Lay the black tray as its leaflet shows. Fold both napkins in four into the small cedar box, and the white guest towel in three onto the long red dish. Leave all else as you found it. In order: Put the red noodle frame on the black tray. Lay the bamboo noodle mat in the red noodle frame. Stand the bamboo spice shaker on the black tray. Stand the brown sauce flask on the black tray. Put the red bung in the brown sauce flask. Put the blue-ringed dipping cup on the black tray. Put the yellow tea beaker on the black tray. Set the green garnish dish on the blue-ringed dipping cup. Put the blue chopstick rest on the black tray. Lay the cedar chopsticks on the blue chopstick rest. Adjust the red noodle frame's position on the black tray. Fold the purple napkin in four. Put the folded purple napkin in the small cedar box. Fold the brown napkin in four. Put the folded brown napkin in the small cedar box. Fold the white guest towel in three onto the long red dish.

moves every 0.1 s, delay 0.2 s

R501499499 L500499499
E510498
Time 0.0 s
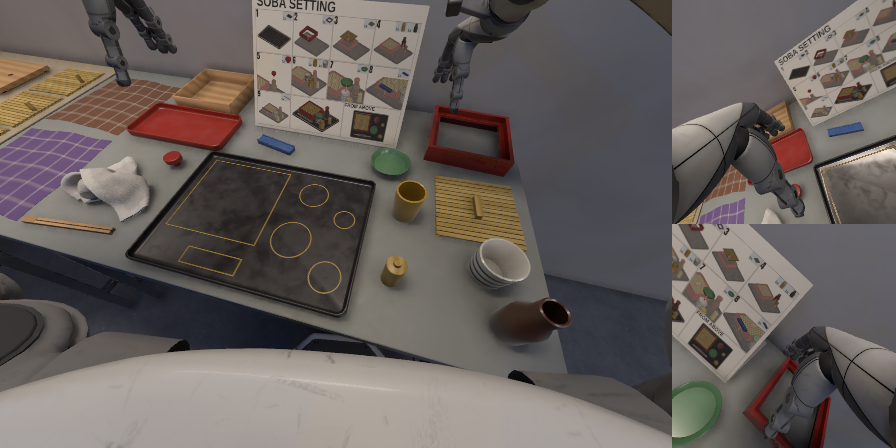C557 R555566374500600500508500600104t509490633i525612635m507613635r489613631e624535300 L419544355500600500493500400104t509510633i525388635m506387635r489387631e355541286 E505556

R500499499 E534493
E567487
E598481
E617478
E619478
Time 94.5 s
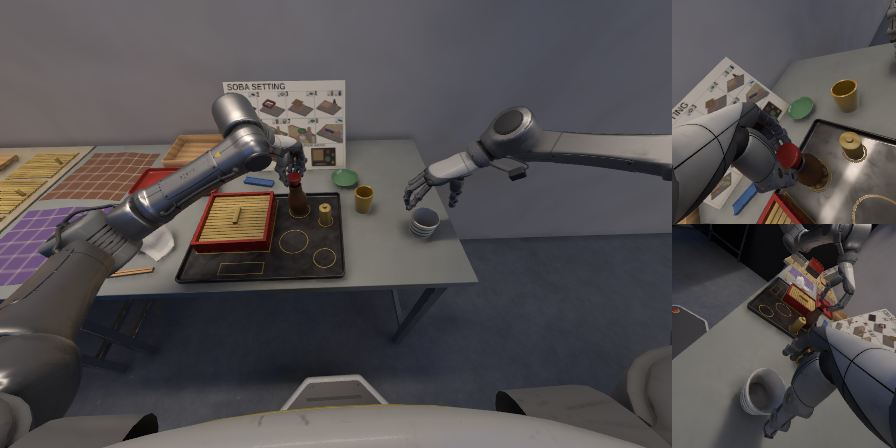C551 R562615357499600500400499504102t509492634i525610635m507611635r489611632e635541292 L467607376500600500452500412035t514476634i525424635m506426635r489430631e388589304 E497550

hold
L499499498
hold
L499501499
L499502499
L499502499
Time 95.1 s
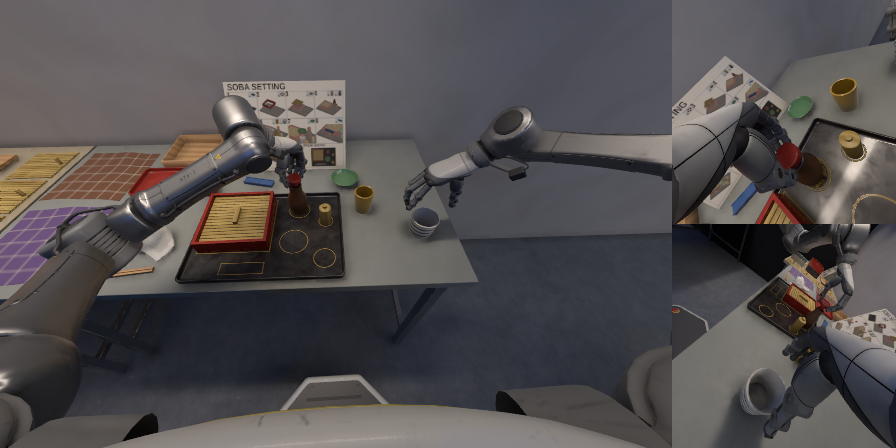C551 R562615357499600500400499504102t509492634i525610635m507611635r489611632e635541292 L467608376500600500452500412035t514476634i525424635m506426635r489430631e388589304 E497550

L499502499
L499503499
L499503499
L499502499
L499502499
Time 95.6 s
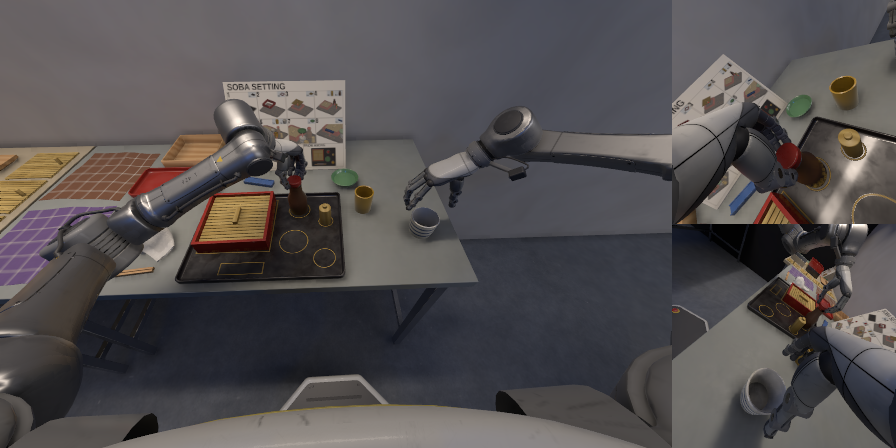C551 R562615357499600500400499504102t509492634i525610635m507611635r489611632e635541292 L467610376500600500452500412035t514476634i525424635m506426635r489430631e388590303 E497550

L499502499
L499502499
L500502499
L500502498
L499502498
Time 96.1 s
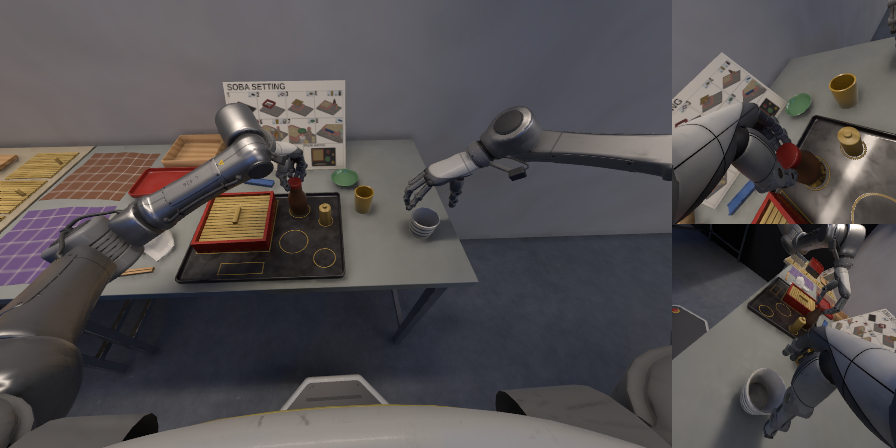C551 R562615357499600500400499504102t509492634i525610635m507611635r489611632e635541292 L466612377500600500452500412035t514476634i525424635m506426635r489430631e388591303 E497550

L499502499
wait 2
Lt501492499i499505499m501501500
Lt500497500i500502500m500501500
Lt500501500i500499500m500499500
Lr500499500
Lt500501500i500499500m500499500r500498500
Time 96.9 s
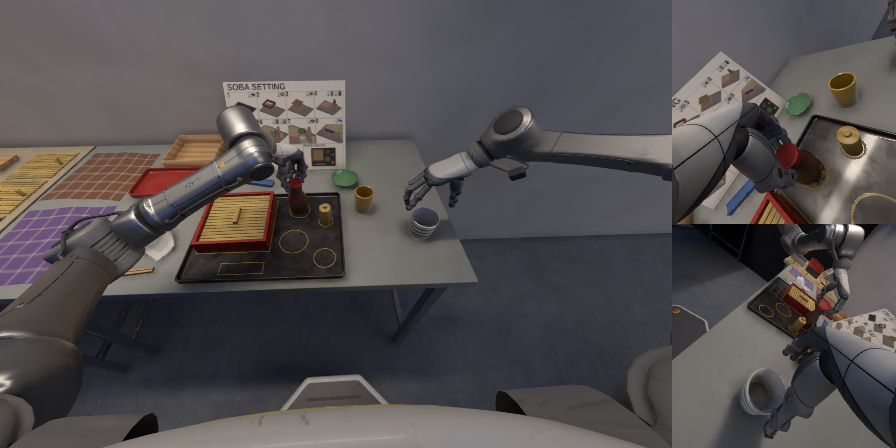C551 R562615357499600500400499504102t509492634i525610635m507611635r489611632e634541293 L467613377500600500452500412036t514477634i525424635m507426635r489430631e388592302 E497550

Lt500501500i500499500m500499500r500498500
Lt500503500i500497500m500497500r500496500
Lt499506500i500494500m500492500r500492500
Lt499508500i500491500m500489500r500487500
Lt499507500i500491500m500490500r500486500
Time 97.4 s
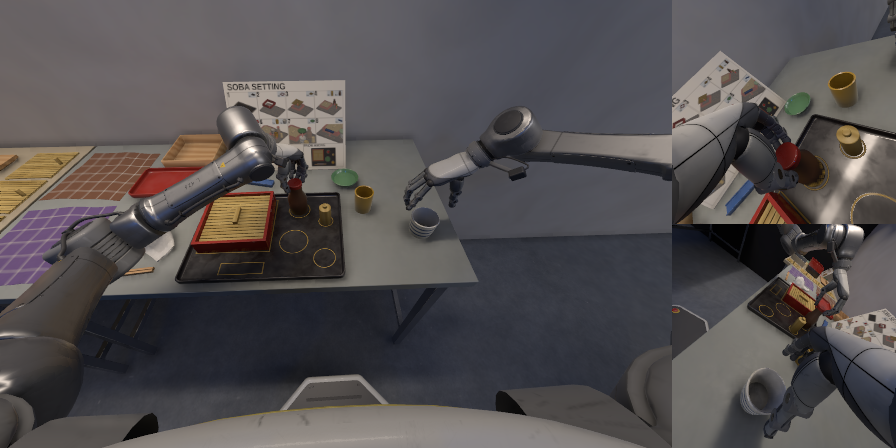C551 R562615357499600500400499504102t509492634i525610635m507611635r489611632e635541292 L467613376500600500452500412042t514480634i525421635m506422635r489426631e388592302 E497550

Lr500490500
hold
hold
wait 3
R499500499 L499492499t501496500i500504500m500503500r500503500
R499502499 L498485499t500495500i499502500m500501500r500504500
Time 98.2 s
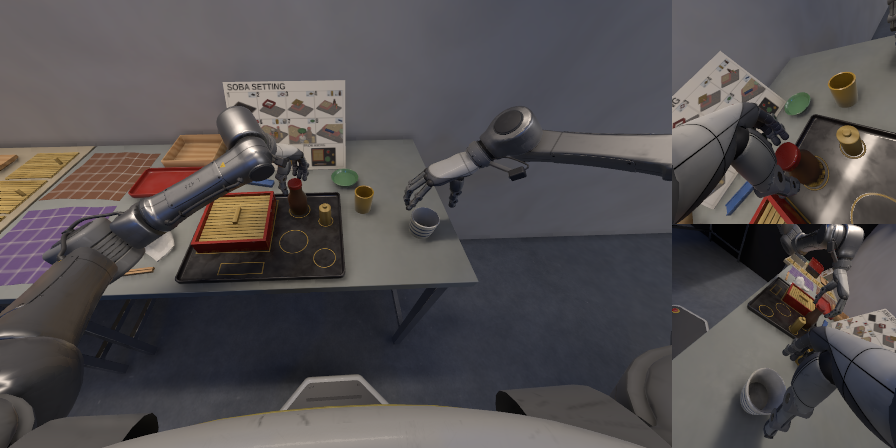C551 R562615357499600500400499504102t509492634i525610635m507611635r489611632e635541292 L467613376500600500452500412061t512488634i525411635m506411635r489410631e388592302 E497550

R499504499 L495478501500499500500t501490499i499504500m500502500
R499506499 L489475503500498500500t500499500i500501500m500502500
R499507499 L477484507500495500500
R499507499 L466495512500492500500
R499507499 L461502514500491500500
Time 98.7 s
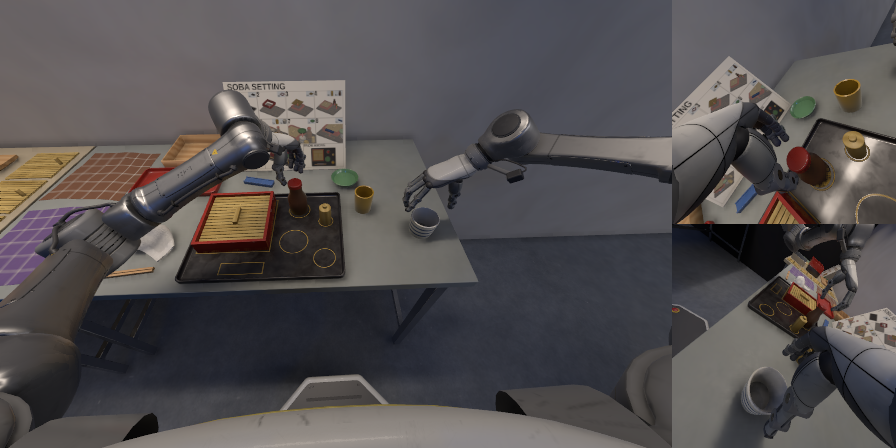C551 R562617357499600500400499504102t509492634i525610635m507611635r489611632e634543293 L464605377500600500453500412050t514480634i525414635m506413635r489414631e387587304 E497550

R499508499 L462504514500491500500
R500508499 L464506516500492500500
R500508499 L466509519500492501500
R499508499 L471513522500494501500
R499508499 L474516525501495500500
